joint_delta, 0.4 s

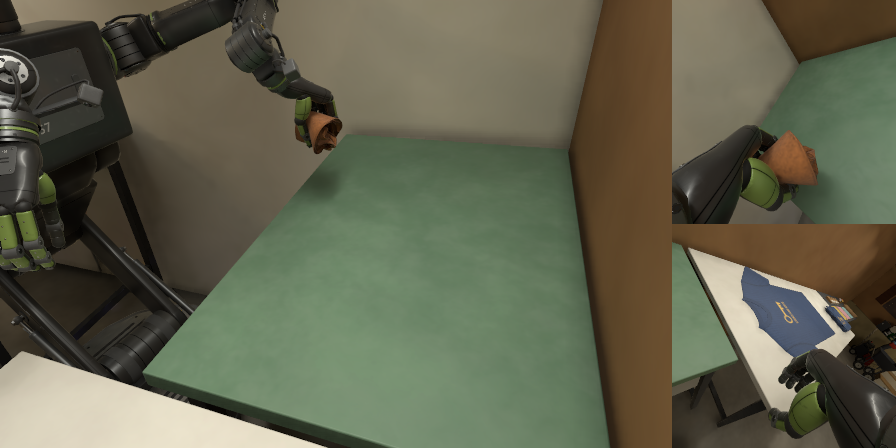R joints 121 49 -112 132 76 -104 129, 398 -247 951, 3 -3 -100, 62 -78 4, 36, tips 15 21 124, 21 72 125, 4 72 125, -13 73 121, -28 75 109. L joints 112 38 -113 102 73 -100 124, 514 252 925, 2 3 -100, -44 -90 -3, 24, tips 16 -26 124, 21 -65 125, 4 -64 125, -13 -60 122, -28 -62 109. Torso joints 328. Base. Camera 974 -471 1271, -43 72 -55, 88 47 -7

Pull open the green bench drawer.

R488493498499479517492500i500500500m500500501r500501500l500500501 L500500500500500500499497t500498500i500502499m500501499r500500500l500499500
